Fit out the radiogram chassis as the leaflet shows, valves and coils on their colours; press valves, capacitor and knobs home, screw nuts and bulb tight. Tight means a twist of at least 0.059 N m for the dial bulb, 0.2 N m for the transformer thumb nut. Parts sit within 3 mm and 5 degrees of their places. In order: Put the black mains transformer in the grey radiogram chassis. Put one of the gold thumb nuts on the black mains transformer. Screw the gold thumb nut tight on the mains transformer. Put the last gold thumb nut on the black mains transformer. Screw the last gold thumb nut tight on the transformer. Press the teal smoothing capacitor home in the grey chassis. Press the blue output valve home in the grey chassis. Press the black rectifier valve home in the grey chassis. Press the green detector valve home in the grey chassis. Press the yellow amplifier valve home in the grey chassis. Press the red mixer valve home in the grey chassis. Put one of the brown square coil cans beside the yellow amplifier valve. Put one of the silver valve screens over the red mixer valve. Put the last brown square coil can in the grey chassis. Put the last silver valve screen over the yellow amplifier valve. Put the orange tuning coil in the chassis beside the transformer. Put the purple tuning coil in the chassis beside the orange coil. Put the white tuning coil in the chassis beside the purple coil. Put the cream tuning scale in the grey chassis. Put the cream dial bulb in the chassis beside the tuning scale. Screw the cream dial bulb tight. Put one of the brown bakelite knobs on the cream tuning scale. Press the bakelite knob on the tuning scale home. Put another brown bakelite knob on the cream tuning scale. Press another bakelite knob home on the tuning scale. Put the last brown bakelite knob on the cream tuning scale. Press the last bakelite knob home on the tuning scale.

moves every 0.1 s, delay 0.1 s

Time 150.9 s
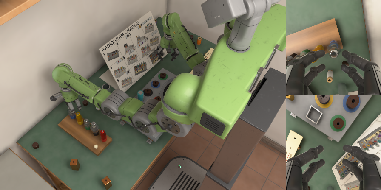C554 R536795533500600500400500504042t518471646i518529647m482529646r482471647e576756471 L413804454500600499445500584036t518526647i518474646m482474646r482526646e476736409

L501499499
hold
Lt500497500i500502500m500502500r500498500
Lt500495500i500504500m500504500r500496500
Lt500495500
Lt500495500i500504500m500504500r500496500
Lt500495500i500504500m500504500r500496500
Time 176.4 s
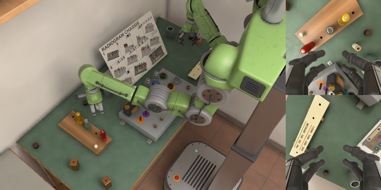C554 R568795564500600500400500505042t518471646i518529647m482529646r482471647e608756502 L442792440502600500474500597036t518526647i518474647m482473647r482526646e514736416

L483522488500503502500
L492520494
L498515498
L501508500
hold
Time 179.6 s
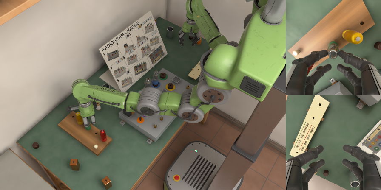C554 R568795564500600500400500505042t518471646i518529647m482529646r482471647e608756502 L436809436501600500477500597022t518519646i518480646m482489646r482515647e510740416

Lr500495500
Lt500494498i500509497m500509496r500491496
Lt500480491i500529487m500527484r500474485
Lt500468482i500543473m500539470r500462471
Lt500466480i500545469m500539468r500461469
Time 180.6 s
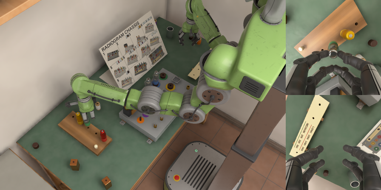C554 R567795564501600500400501505042t518471646i518529647m482529646r482471647e608756502 L437794438500600500477500597016t518516645i518483645m482497643r482506643e512736416

L531459529t500473486i500538478m500531478r500468479
L537470535t500470483i500542473m500535473r500465474
L541478538t500468481i500545469m500538469r500462470
L543480539
L544482540
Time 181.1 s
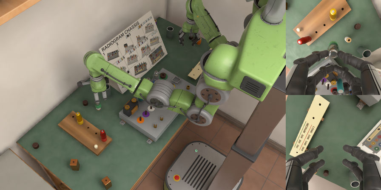C554 R568795564501600500400501505042t518471646i518529647m482529646r482471647e608756502 L455779456500600500477500597016t518515645i518483645m482497643r482506643e523732421

L544482539
L544483538
L545484538
L546485537
L547485536
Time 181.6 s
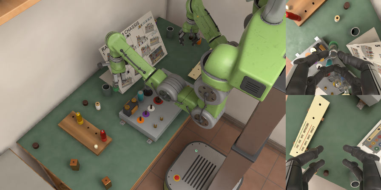C554 R568795564500600500400500505042t518471646i518529647m482529646r482471647e608756502 L477770476500600500477500597016t518515645i518483645m482497643r482506643e533730427

L547486535
L548486534t501470482i500543472m500535472r500464473
L549487533i500543471m500536471r500463472
L549488532t501468481i500545469m500537469r500462470
L549489531t500470483i500543472m500535472r500464473
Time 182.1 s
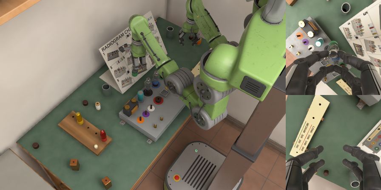C554 R568795564500600500400500505042t518471646i518529647m482529646r482471647e608756502 L501764494500600500477500597016t519515645i518483645m482497643r482506643e541726434

L550489531t500476488i500536480m500529480r500470481
L550491531t500473485i500540475m500533476r500467476
L550495530i500539476m500532476r500467477
L547508528t500479490i500532483m500525484r500474484e514500516
L542522525t500476488i500536480m500529480r500470481e513506512
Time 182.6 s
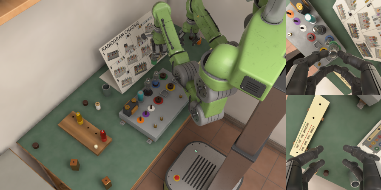C554 R568795564500600500400500505042t518471646i518529647m482529646r482471647e608756502 L525762511500600499477501597016t519515645i518483645m482497643r482506644e549724442

L531538518t500472485i500540475m500533475r500466476
L519547510501500499500t500469482i500544471m500536471r500463472
L508547503t500468481i500545469m500538469r500461470
L501541500
L499530498
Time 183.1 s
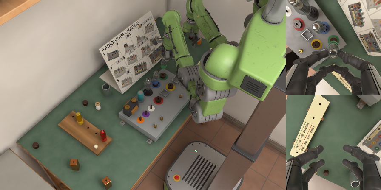C554 R568795564500600500400500505042t518471646i518529647m482529646r482471647e608756502 L535783517501600499477501597016t519515645i518483645m482497643r482506644e553736444

L500520498
L500510498
Lt499473485i500539476m500532476r500467477
Lt499479490i500532483m500525484r500474484
Lt500485494i500524490m500517491r500482491
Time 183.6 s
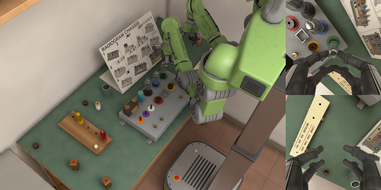C554 R568795564500600500400500505042t518471646i518529647m482529646r482471647e608756502 L535788517501600500477501597016t518515645i518483645m482497643r482506644e553740443

Lt500486494i500523490m500516491r500483491
hold
L500499498
L500499497
hold
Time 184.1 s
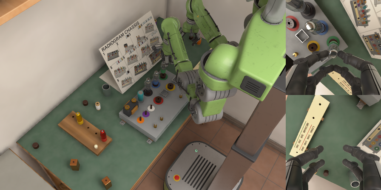C554 R568795564500600500400500505042t518471646i518529647m482529646r482471647e608756502 L534788517501600500477500597017t518516646i518483646m482496644r482507644e553740443

hold
hold
L500502498
L501505497501501500500
L501508497
L501509498
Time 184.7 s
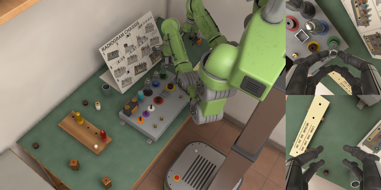C554 R568795564500600500400500505042t518471646i518529647m482529646r482471647e608756502 L535790516501600500478500597017t518516646i518483646m482496644r482507644e553741442

L500508498
L500506499
L500506499
L500506498
Lt501483493i500525488m500520489r500480489
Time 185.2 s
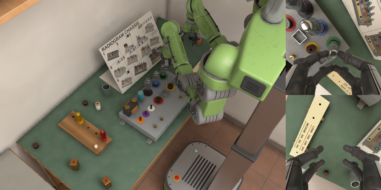C554 R568795564500600500400500505042t518471646i518529647m482529646r482471647e608756502 L535793516501600501478499597017t518516646i518483646m482496644r482507644e553743442

Lt501480491i500530485m500524485r500476486
L500503498t500476488i500534481m500528481r500472482
Lt500473486i500538477m500532477r500468478
L501504498t500469482i500543471m500537470r500463471
R500499499 L501507498t500468481i500545469m500538468r500461469
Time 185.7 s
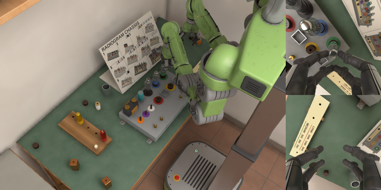C554 R568795564500600500400500505042t518471646i518529647m482529646r482471647e608756502 L535794516501600501478499597016t518516645i518483645m482497644r482507644e553743442

L501511498500500500500
L500513498
L500515497
hold
L500511497
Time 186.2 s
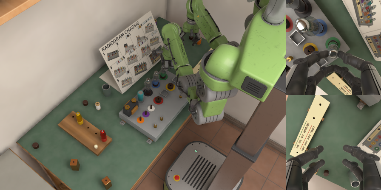C554 R568795564500600500400500505042t518471646i518529647m482529646r482471647e608756502 L535796517500600502478498597016t518515645i518483645m482497643r482506644e553744442

hold
hold
L500506496
L500502496
L499499497
L499497497
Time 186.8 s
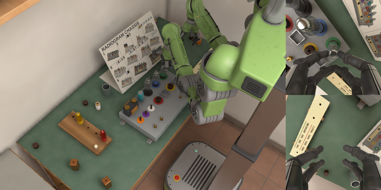C554 R568795564500600500400500505042t518471646i518529647m482529646r482471647e608756502 L535796516500600501478499597016t518515645i518484645m482497643r482506644e553744441

hold
hold
hold
Lt500483492i500526488m500521487r500478487
L500499499t500501500i500501500m500501500r500499500
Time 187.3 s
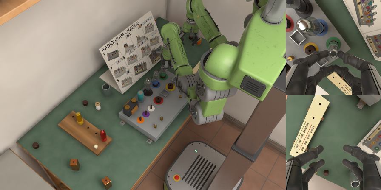C554 R568795564500600500400500505042t518471646i518529647m482529646r482471647e608756502 L535796516501600501478499597016t518515645i518483645m482497643r482506644e553744441

Li500499500m500499500r500501500
L500499498t500501500i500499500m500499500r500501500
L501498498t500501499i500499499m500499499r500501499
L500494498t500502499i500498499m500498499r500501499
L499475498t500509500i500491500m500486501r500513501
